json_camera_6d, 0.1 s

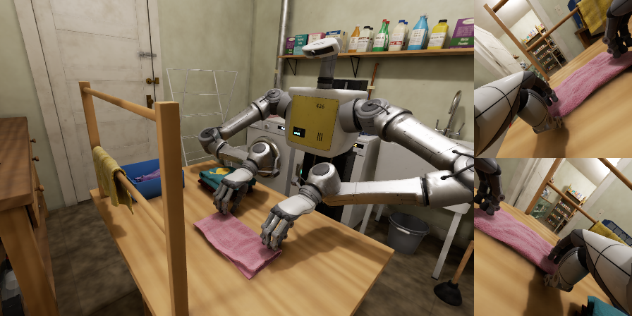R -28 173 761, -29 95 7, -64 -14 -75, 33, tips 15 26 134, 25 75 135, 7 75 135, -11 75 131. L 100 228 622, -33 94 11, 73 18 66, 33, tips 15 -26 134, 25 -75 135, 7 -75 135, -12 -75 131. Base. Camera 1252, 4 -94 -34
{"right": {"position": [-0.028, 0.173, 0.761], "rotation": [0.709, 0.266, -0.653, -0.641, -0.141, -0.754], "gripper": 0.033, "thumb": [0.015, 0.026, 0.134], "index": [0.025, 0.075, 0.135], "middle": [0.007, 0.075, 0.135], "ring": [-0.011, 0.075, 0.131]}, "left": {"position": [0.100, 0.228, 0.622], "rotation": [-0.603, -0.296, 0.741, 0.727, 0.179, 0.663], "gripper": 0.033, "thumb": [0.015, -0.026, 0.134], "index": [0.025, -0.075, 0.135], "middle": [0.007, -0.075, 0.135], "ring": [-0.012, -0.075, 0.131]}, "base": [0.000, 0.000, 0.000]}

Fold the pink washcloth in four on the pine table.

{"right": {"position": [-0.021, 0.172, 0.767], "rotation": [0.709, 0.269, -0.652, -0.670, -0.033, -0.742], "gripper": 0.032, "thumb": [0.015, 0.027, 0.134], "index": [0.025, 0.075, 0.135], "middle": [0.007, 0.076, 0.135], "ring": [-0.011, 0.075, 0.131]}, "left": {"position": [0.107, 0.226, 0.628], "rotation": [-0.603, -0.297, 0.740, 0.761, 0.065, 0.646], "gripper": 0.032, "thumb": [0.015, -0.027, 0.134], "index": [0.025, -0.075, 0.135], "middle": [0.007, -0.075, 0.135], "ring": [-0.012, -0.075, 0.131]}, "base": [0.000, 0.000, 0.000]}
